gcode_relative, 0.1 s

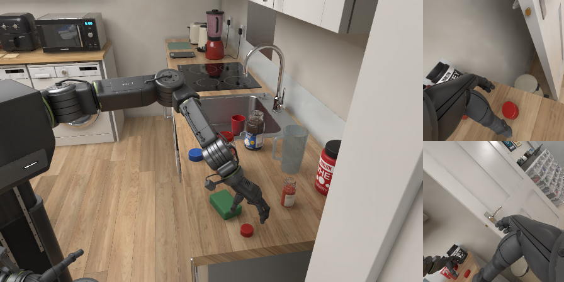R 444 -18 141, 31 95 0, 95 -31 0, 81, tips 13 -15 101, 17 94 101, 4 95 102, -11 95 99, -24 93 82. L 602 377 71, 0 0 -100, -96 -26 0, 77, tips 12 6 105, 20 -83 105, 6 -84 105, -8 -34 55, -18 -33 50. Camera 875 -180 680, -50 70 -51, 81 58 0

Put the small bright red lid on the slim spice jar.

T2 G91 G1 X0.8 Y-0.6 Z-10.9 A0.0 B0.0 C0.0 S74.1
T2 M100 (thumb) -0.6 -2.8 0.8
T2 M100 (index) 0.0 3.0 0.0
T2 M100 (middle) 0.0 2.3 0.0
